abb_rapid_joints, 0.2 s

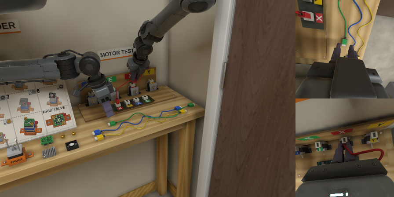R joints 60 50 -95 90 -28 -15 -102, 551 -217 108, 42 32 -85, 61 -79 0, 11. L joints 6 -5 -62 87 -9 -82 15, 272 -172 65, 12 -18 -98, -83 -56 0, 27. Torso joints 746. Base. Camera -428 -457 479, 88 16 -44, 16 -99 -2
T_ROB_R: MoveAbsJ [60.1,49.7,-94.9,89.9,-27.9,-15.0,-101.5], vmax, fine, tool0;
T_ROB_R: g_MoveTo 10.8;
T_ROB_L: MoveAbsJ [5.7,-5.0,-61.8,86.9,-9.2,-81.6,15.3], vmax, fine, tool0;
T_ROB_L: g_MoveTo 26.8;
Set_torso [746.0];
Set_base [0.0,0.0,0.0];

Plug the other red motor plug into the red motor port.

T_ROB_R: MoveAbsJ [60.0,48.2,-94.9,88.1,-27.9,-14.8,-101.6], vmax, fine, tool0;
T_ROB_R: g_MoveTo 0.0;
Set_base [-0.1,-0.1,0.0];
